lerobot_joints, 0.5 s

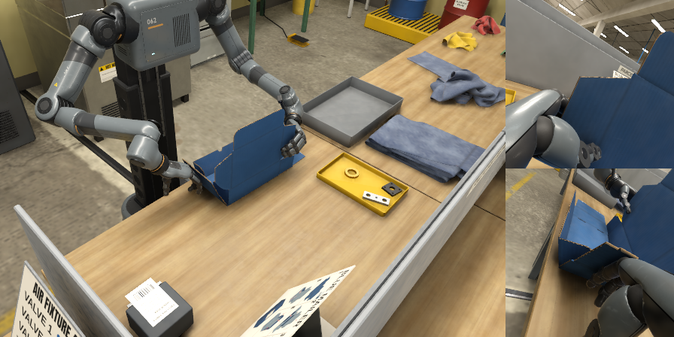R joints 3 49 -16 112 73 -69 -44, 471 -244 879, -1 1 -100, 35 94 0, 71, tips 18 1 125, 28 100 125, 6 77 121, -17 98 121. L joints 5 25 -11 96 92 -35 0, 595 104 942, 12 -92 -37, -97 -4 -23, 0, tips 17 -40 123, 24 -55 124, 6 -52 125, -13 -48 121. Torso joints 734. Base. Camera 1296 -775 1804, -52 55 -65, 69 72 5
{"right_j1.pos": 3.4, "right_j2.pos": 49.1, "right_j3.pos": -16.2, "right_j4.pos": 112.5, "right_j5.pos": 73.5, "right_j6.pos": -69.2, "right_j7.pos": -44.4, "right_grip.pos": 74, "right_thumb_x.pos": 17.7, "right_thumb_y.pos": 1.4, "right_thumb_z.pos": 125.2, "right_index_x.pos": 28.5, "right_index_y.pos": 100.3, "right_index_z.pos": 124.8, "right_middle_x.pos": 5.6, "right_middle_y.pos": 77.0, "right_middle_z.pos": 121.2, "right_ring_x.pos": -17.2, "right_ring_y.pos": 98.3, "right_ring_z.pos": 121.3, "left_j1.pos": 5.4, "left_j2.pos": 25.4, "left_j3.pos": -10.9, "left_j4.pos": 96.4, "left_j5.pos": 91.6, "left_j6.pos": -35.4, "left_j7.pos": 0.2, "left_grip.pos": 0, "left_thumb_x.pos": 17.5, "left_thumb_y.pos": -40.3, "left_thumb_z.pos": 122.9, "left_index_x.pos": 24.2, "left_index_y.pos": -55.2, "left_index_z.pos": 124.2, "left_middle_x.pos": 5.6, "left_middle_y.pos": -51.8, "left_middle_z.pos": 124.7, "left_ring_x.pos": -12.7, "left_ring_y.pos": -48.3, "left_ring_z.pos": 121.0, "t1.pos": 734.2, "forward.pos": 0.0, "left.pos": 0.0, "turn_left.pos": 0.0}

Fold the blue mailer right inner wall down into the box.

{"right_j1.pos": -17.2, "right_j2.pos": 38.8, "right_j3.pos": -12.7, "right_j4.pos": 130.2, "right_j5.pos": 45.0, "right_j6.pos": -56.9, "right_j7.pos": -9.6, "right_grip.pos": 93, "right_thumb_x.pos": 17.2, "right_thumb_y.pos": -6.5, "right_thumb_z.pos": 124.1, "right_index_x.pos": 28.6, "right_index_y.pos": 99.8, "right_index_z.pos": 124.9, "right_middle_x.pos": 5.6, "right_middle_y.pos": 99.8, "right_middle_z.pos": 124.3, "right_ring_x.pos": -17.0, "right_ring_y.pos": 100.5, "right_ring_z.pos": 120.9, "left_j1.pos": 5.0, "left_j2.pos": 25.9, "left_j3.pos": -12.1, "left_j4.pos": 96.6, "left_j5.pos": 89.5, "left_j6.pos": -34.6, "left_j7.pos": 1.8, "left_grip.pos": 0, "left_thumb_x.pos": 19.7, "left_thumb_y.pos": -66.2, "left_thumb_z.pos": 110.9, "left_index_x.pos": 23.2, "left_index_y.pos": -38.6, "left_index_z.pos": 116.5, "left_middle_x.pos": 5.6, "left_middle_y.pos": -42.8, "left_middle_z.pos": 119.8, "left_ring_x.pos": -12.8, "left_ring_y.pos": -43.6, "left_ring_z.pos": 118.6, "t1.pos": 733.8, "forward.pos": 0.0, "left.pos": -0.1, "turn_left.pos": 0.0}
